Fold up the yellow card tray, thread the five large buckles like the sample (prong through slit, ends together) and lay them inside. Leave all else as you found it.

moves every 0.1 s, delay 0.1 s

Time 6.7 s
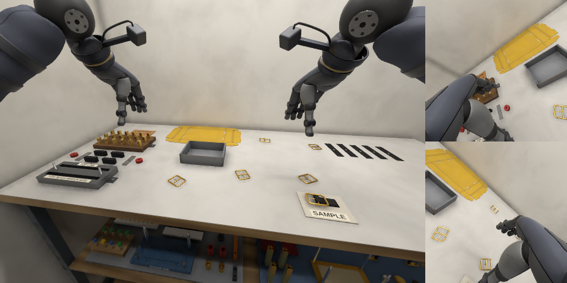C525 R550534343500600500505500600096t515488623i521606624m504606625r487607622l472604602e606525278 L443531353500600500495500400096t515512623i521394624m504394625r487393622l472396602e391528286 E503526

hold
R500499500 L500499500
R500496500e500496500 L500495500e500496500
R500491500e500491500 L500491500e500491500
R500486499e500486500 L500486499e499486500
R500483499e500482500 L500483499e499483500
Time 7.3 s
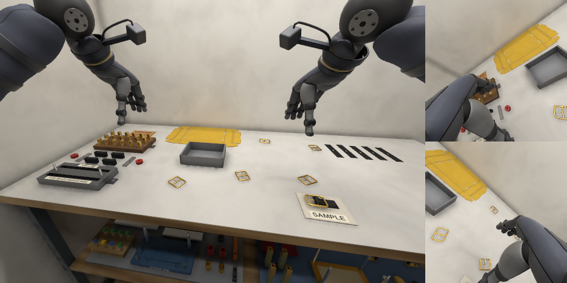C525 R550533343500600500505500600096t515488623i521606624m504606625r487607622l472604602e606525278 L443531353500600500495500400096t515512623i521394624m504394625r487393622l472396602e391528286 E503526

R500479500e500480500 L500479500e500479500
R500476500e499478500 L500476500e501477500
R500474500e498476500 L500474500e502476500
R500475500e499477500 L500475499e502478501
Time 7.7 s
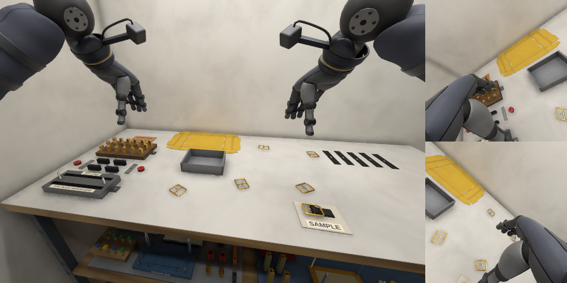C525 R550533343500600500505500600096t515488623i521606624m504606625r487607622l472604602e606524278 L443530353500600500495500400096t515512623i521394624m504394625r487393622l472396602e391527286 E503526

R500478500e500479500 L500478499e501479500
R500481500e501481500 L500482500e499480500
R500479500e500479500 L500480501e500479500
R500479500e500479500 L500479500e500479500
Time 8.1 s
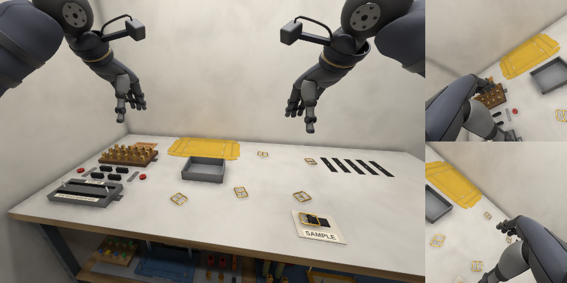C525 R550532343500600500505500600096t515488623i521606624m504606625r487607622l472604602e606524278 L443530353500600500495500400096t515512623i521394624m504394625r487393622l472396602e391527286 E503526

R500479499e500479500 L500478499e500479500
R500479499e500479500 L500478500e500479500
R500479500e500479500 L500479500e500479500
R500481500e500480500 L501481500e499480500
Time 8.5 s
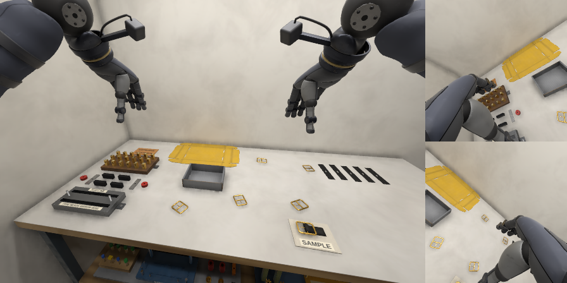C525 R550532343500600500505500600096t515488623i521606624m504606625r487607622l472604602e606524278 L443529353500600500495500400096t515512623i521394624m504394625r487393622l472396602e391527287 E503526

R500480500e500480500 L500480500e500480500
R500480500e500480500 L500480500e500480500
R500480500e500480500 L500480500e500480500
R500479500e500480500 L500480500e500480500
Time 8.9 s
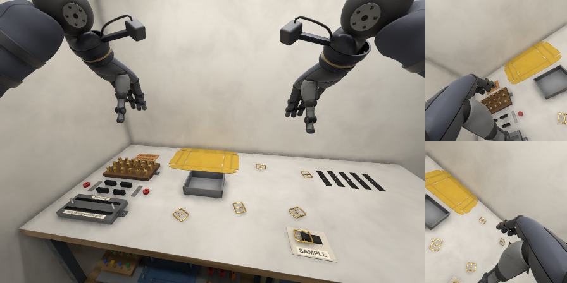C525 R550532343500600500505500600096t515488623i521606624m504606625r487607622l472604602e606524278 L443529353500600500495500400096t515512623i521394624m504394625r487393622l472396602e391527286 E503526

R500480500e500480500 L500480500e500480500
R500480500e500480500 L500480499e500480500
R500480499e500480500 L500479499e500480500
R500479499e500480500 L500479500e500480500
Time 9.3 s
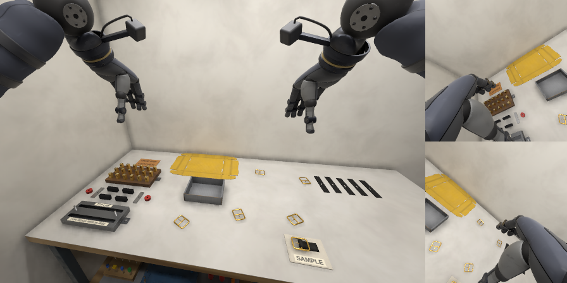C525 R550532343500600500505500600096t515488623i521606624m504606625r487607622l472604602e605524278 L443529353500600500495500400096t515512623i521394624m504394625r487393622l472396602e391527286 E503526

R500480500e500480500 L500480500e500480500
R500481500e501481500 L500482500e499481500
R500480500e500480500 L500480500e499480500
R500479500e500479500 L500479500e500479500
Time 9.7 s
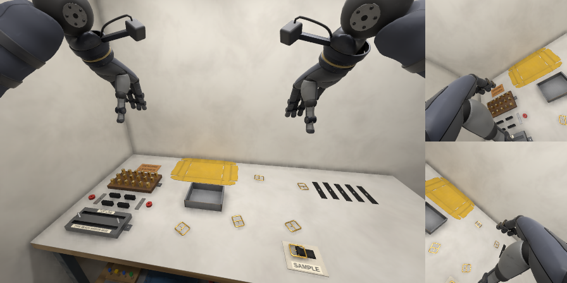C525 R550532343500600500505500600096t515488623i521606624m504606625r487607622l472604602e606524278 L443530353500600500495500400096t515512623i521394624m504394625r487393622l472396602e391527287 E503526

R500480500e500479500 L500479499e500479500
R500481499e501480500 L500480499e499480500
R500483499e502481500 L500483500e498481500
R500486500e502484500 L500487500e498484499
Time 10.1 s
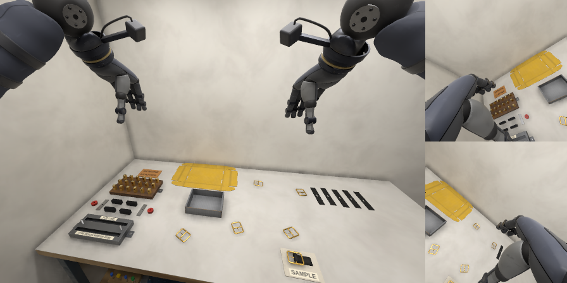C525 R550532343500600500505500600096t515488623i521606624m504606625r487607622l472604602e606524278 L443530353500600500495500400096t515512623i521394624m504394625r487393622l472396602e391527287 E503526

R500491501e501489499 L500492500e499490500
R500496500 L500496500e500496500
hold
hold
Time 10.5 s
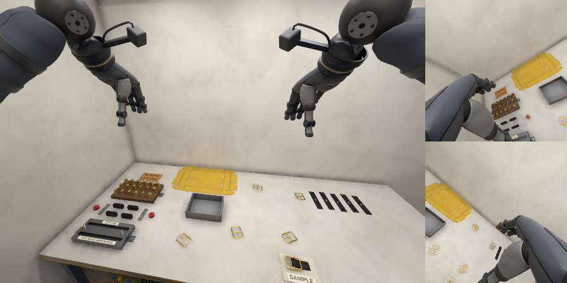C525 R550534343500600500505500600096t515488623i521606624m504606625r487607622l472604602e606525278 L444532353500600500495500400096t515512623i521394624m504394625r487393622l472396602e390528287 E503526

hold
R500499500 E499504
E497523
L500499500 E493550
E490572
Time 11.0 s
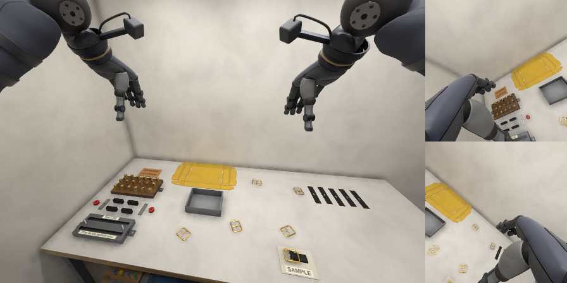C528 R549532344500600500504500600096t515488623i521606624m504606625r487607622l472604602e606523279 L443530353500600500496500400096t515512623i521394624m504394625r487393622l472396602e390527286 E503528

E489574
E492555
hold
hold
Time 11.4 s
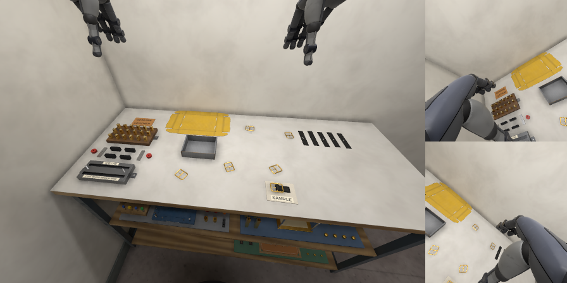C544 R544525348500600500500500600096t515488623i521606624m504606625r487607622l472604602e604516285 L438522353500600500500500400096t515512623i521394624m504394625r487393622l472396602e388519284 E500545

hold
hold
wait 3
B500500496
B500500489
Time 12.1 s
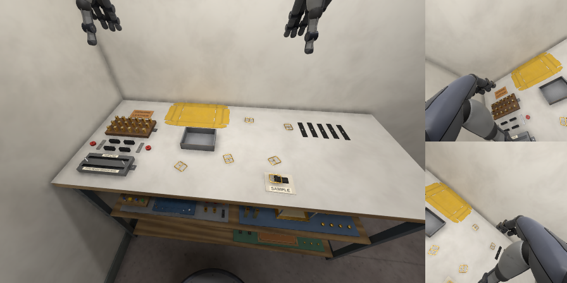C546 R544524349500600500500500600096t515488623i521606624m504606625r487607622l472604602e603515286 L437522354500600500500500400096t515512623i521394624m504394625r487393622l472396602e387519284 E500546

B500500479
R502500500 B500500469
L503499500 B500500460
R503500499 B500500453
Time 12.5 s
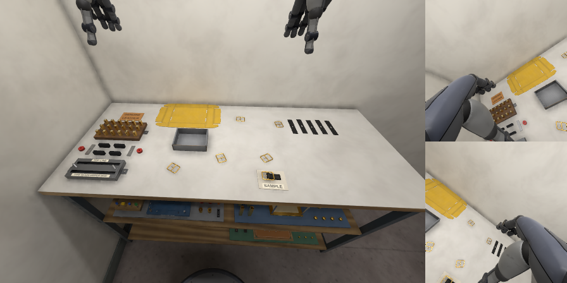C546 R544524349500600500500500600096t515488623i521606624m504606625r487607622l472604602e603515288 L437522354500600500500500400096t515512623i521394624m504394625r487393622l472396602e387519283 E500546

B500500446
L501500500 B500500439
B500500433
B500500428
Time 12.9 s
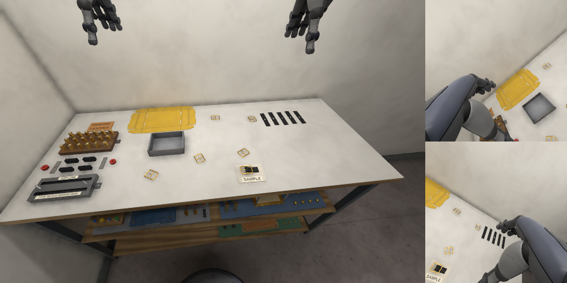C546 R544524349500600500500500600096t515488623i521606624m504606625r487607622l472604602e602515289 L438522354500600500500500400096t515512623i521394624m504394625r487393622l472396602e386519282 E500546

B500500424
B500500421
R501499499 L501499499 B500500419
R501499499 B500500419
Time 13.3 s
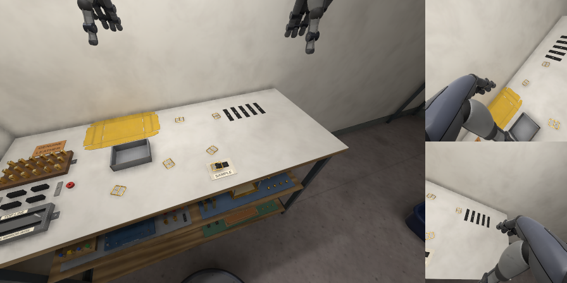C546 R544524349500600500500500600096t515488623i521606624m504606625r487607622l472604602e601515289 L438522354500600500500500400096t515512623i521394624m504394625r487393622l472396602e386518281 E500546

B500500419
B500500421
B500500423
B500500427
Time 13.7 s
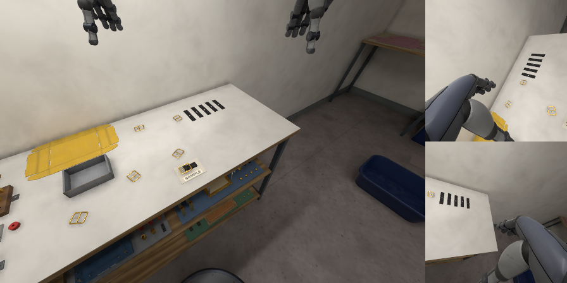C546 R545524348500600500500500600096t515488623i521606624m504606625r487607622l472604602e601515289 L438522354500600500500500400096t515512623i521394624m504394625r487393622l472396602e386518281 E500546

B500500432
B500500438
B500500444
R498500500 L498500499 B500500451
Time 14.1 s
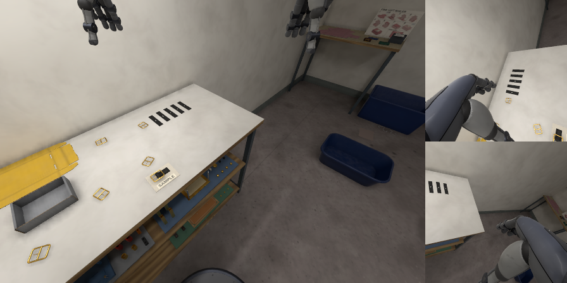C546 R544524348500600500500500600096t515488623i521606624m504606625r487607622l472604602e602515288 L438522354500600500500500400096t515512623i521394624m504394625r487393622l472396602e386518282 E500546

B500500460
B500500469
B500500478
B500500486
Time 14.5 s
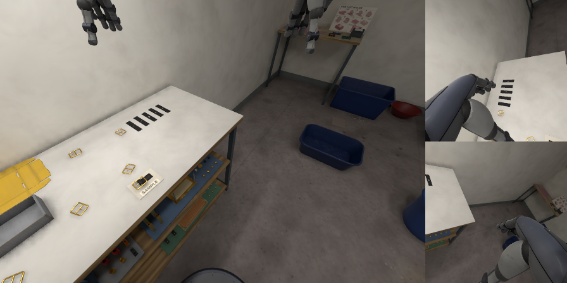C546 R544524349500600500500500600096t515488623i521606624m504606625r487607622l472604602e603515287 L437522354500600500500500400096t515512623i521394624m504394625r487393622l472396602e387518284 E500546

R498499500 L498500499
hold
hold
hold
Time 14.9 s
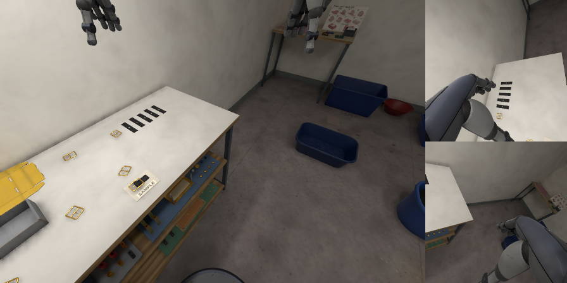C546 R544524349500600500500500600096t515488623i521606624m504606625r487607622l472604602e603515286 L437522353500600500500500400096t515512623i521394624m504394625r487393622l472396602e387519284 E500546

hold
hold
B502500500
B509500500
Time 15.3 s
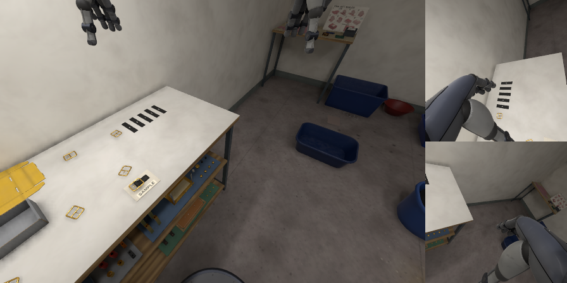C546 R544524349500600500500500600096t515488623i521606624m504606625r487607622l472604602e603515286 L437522353500600500500500400096t515512623i521394624m504394625r487393622l472396602e387519284 E500546

B522500500
B535500500
B546500500
B554500500
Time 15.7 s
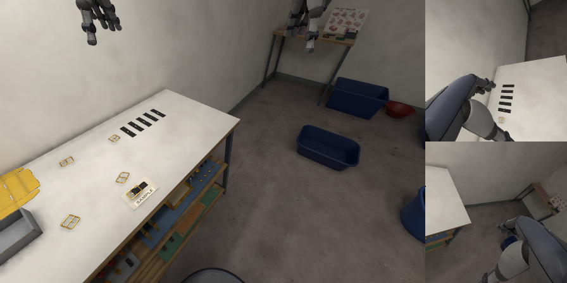C546 R544524349500600500500500600096t515488623i521606624m504606625r487607622l472604602e603515285 L437521354500600501500501400096t515512623i521394624m504394625r487393622l472396602e387519283 E500546

B559500500
B559500500
B556500500
B550500500
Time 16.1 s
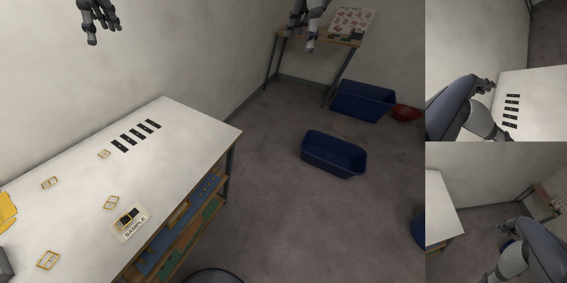C546 R544524349500600500500500600096t515488623i521606624m504606625r487607622l472604602e603515283 L437522353500600500500500400096t515512623i521394624m504394625r487393622l472396602e387519281 E500546

B541500500
B529500500
B516500500
B505500503
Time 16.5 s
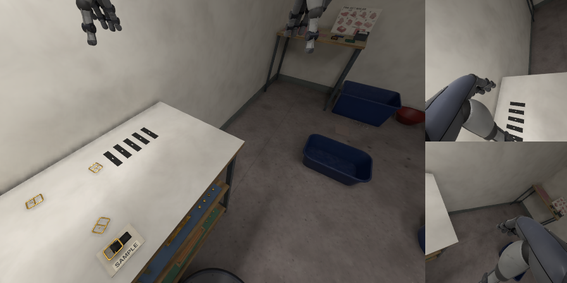C546 R544525349500600499500501600096t515488623i521606624m504606625r487607622l472604602e603515284 L437522353500600499500499400096t515512623i521394624m504394625r487393622l472396602e388518282 E500546

B499500510
B499500520
R498500500 L498500499 B500500530
B500500540
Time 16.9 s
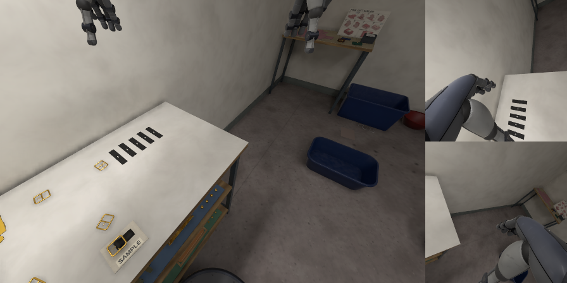C546 R544524349500600500500500600096t515488623i521606624m504606625r487607622l472604602e604515286 L437521353500600500500500400096t515512623i521394624m504394625r487393622l472396602e388519287 E500546

B500500549
L498500499 B500500556
R498498497 B500500563
B500500569
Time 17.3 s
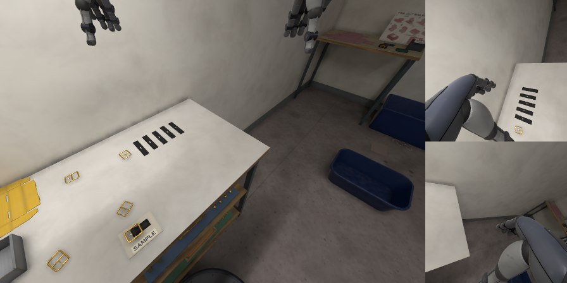C546 R544524349500600500500500600096t515488623i521606624m504606625r487607622l472604602e605515283 L437522353500600500500500400096t515512623i521394624m504394625r487393622l472396602e389519287 E500546

B500500574
L499500501 B500500577
L499500500 B500500580
B500500581
